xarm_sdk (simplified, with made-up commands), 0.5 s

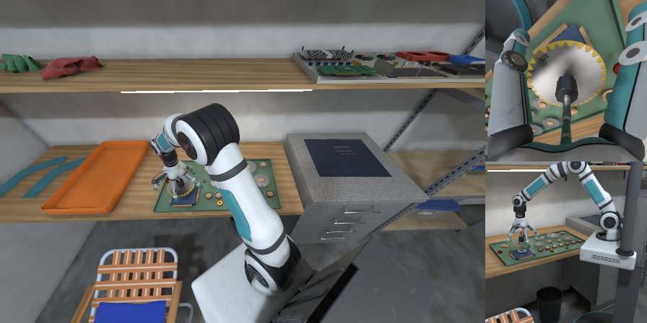R 597 95 120, 0 0 -100, 83 -56 0, 158, tips 0 -90 147, 110 -36 131, 53 73 147, -53 73 147, -109 -36 132. Base. Camera 8 139 781, 57 -42 -71, -59 -81 0
arm.set_servo_cartesian([597.0, 95.1, 119.6, -179.9, 0.1, 56.1])
arm.set_gripper_position(850)
arm.move_thumb(0.0, -90.3, 146.9)
arm.move_index(109.8, -35.6, 131.4)
arm.move_middle(52.6, 72.6, 146.9)
arm.move_ring(-52.9, 72.9, 146.6)
arm.move_little(-109.3, -35.5, 131.7)
base.move(0.0, 0.0, 0.0)

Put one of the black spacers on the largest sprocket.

arm.set_servo_cartesian([597.0, 94.5, 136.0, -180.0, 0.1, 56.1])
arm.set_gripper_position(765)
arm.move_thumb(0.0, -77.9, 147.1)
arm.move_index(112.8, -36.6, 129.4)
arm.move_middle(45.3, 62.9, 147.2)
arm.move_ring(-45.5, 62.8, 146.9)
arm.move_little(-112.3, -36.4, 129.5)
base.move(0.1, 0.0, 0.0)
